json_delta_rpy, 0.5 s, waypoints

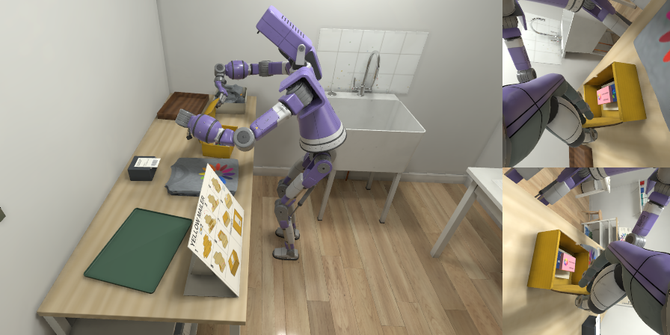R 534 -166 987, 40 53 -74, -80 61 0, 14, tips 15 29 125, 21 58 126, 4 58 126, -13 62 122. L 534 161 988, 40 -53 -74, 80 60 0, 15, tips 15 -28 125, 21 -59 126, 4 -58 125, -13 -61 121. Base. Camera 63 1488 1796, 12 -79 -60, -99 -16 3

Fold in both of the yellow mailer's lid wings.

{"right": {"position": {"x": -15.4, "y": 6.4, "z": 0.3}, "rotation": {"roll": -0.1, "pitch": 0.0, "yaw": -8.7}, "grip": 0.00, "thumb": {"thumb_x": 2.3, "thumb_y": 20.7, "thumb_z": -6.9}, "index": {"index_x": -1.0, "index_y": -13.7, "index_z": -4.8}, "middle": {"middle_x": 0.9, "middle_y": -8.5, "middle_z": -2.8}, "ring": {"ring_x": 0.5, "ring_y": -1.8, "ring_z": -0.9}}, "left": {"position": {"x": -14.7, "y": -5.7, "z": -0.3}, "rotation": {"roll": 0.1, "pitch": 0.0, "yaw": 8.9}, "grip": 0.02, "thumb": {"thumb_x": 1.4, "thumb_y": -10.3, "thumb_z": -2.4}, "index": {"index_x": 0.0, "index_y": 9.3, "index_z": -2.1}, "middle": {"middle_x": 0.0, "middle_y": 6.1, "middle_z": -0.8}, "ring": {"ring_x": 0.0, "ring_y": -0.2, "ring_z": -0.1}}, "base": {"forward": 0.0, "left": 0.2, "turn_left": 0.0}}
